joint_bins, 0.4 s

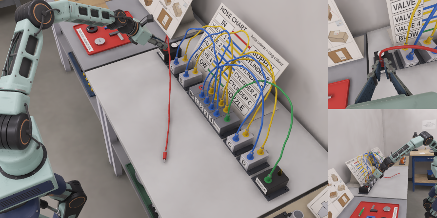R joints -59 60 -37 76 -4 16 51, 703 375 86, 72 1 -70, 1 -100 0, 12. Torso joints 377. Base. Camera 149 -757 1121, 29 58 -76, 90 -44 0

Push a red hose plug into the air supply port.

134 131 135 124 129 130 125 0 128 128 128 128
